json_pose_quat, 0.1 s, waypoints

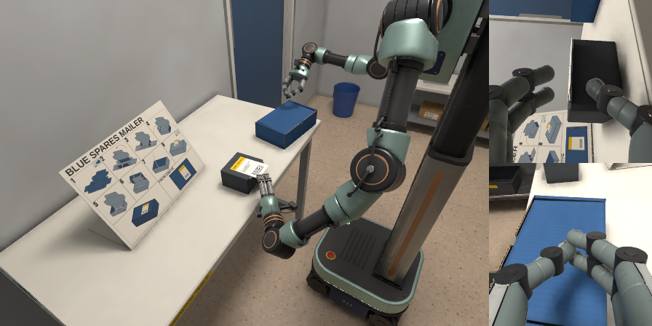R 509 -67 146, -4 88 -47, 100 5 0, 0, tips 0 -4 145, 12 5 146, -12 5 146. L 349 402 75, 69 -73 0, 0 0 -100, 30, tips 0 24 145, 12 -23 147, -12 -23 146. Base. Camera -32 981 750, 47 -60 -64, -82 -57 -6
{"right": {"position": [0.509, -0.067, 0.146], "rotation": [0.371, -0.592, -0.620, -0.356], "gripper": 0.000, "thumb": [0.000, -0.004, 0.145], "index": [0.012, 0.005, 0.146], "middle": [-0.012, 0.005, 0.146]}, "left": {"position": [0.349, 0.402, 0.075], "rotation": [0.261, -0.261, 0.657, -0.658], "gripper": 0.030, "thumb": [0.000, 0.024, 0.145], "index": [0.012, -0.023, 0.147], "middle": [-0.012, -0.023, 0.146]}, "base": [0.000, 0.000, 0.000]}

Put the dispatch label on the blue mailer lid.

{"right": {"rotation": [0.369, -0.596, -0.619, -0.355], "thumb": [0.000, -0.002, 0.144], "index": [0.012, 0.003, 0.146], "middle": [-0.012, 0.004, 0.145]}, "left": {"position": [0.382, 0.367, 0.074], "rotation": [0.259, -0.262, 0.657, -0.657], "gripper": 0.016, "thumb": [0.000, 0.017, 0.145], "index": [0.012, -0.015, 0.146], "middle": [-0.012, -0.016, 0.146]}}
